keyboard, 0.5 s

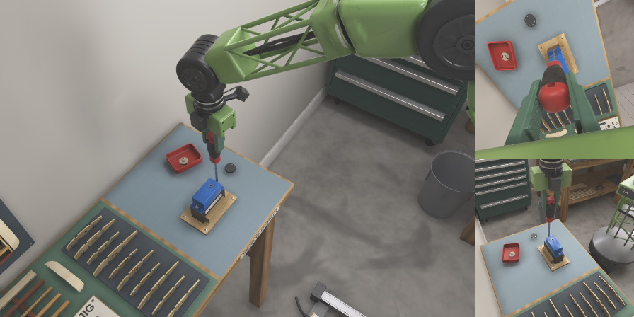R -62 797 663, 2 100 0, 71 -1 -71, 31. Base. Camera 1886, -1 79 62, 100 1 0

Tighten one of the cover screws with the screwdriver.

> d1 s1 q44 x29
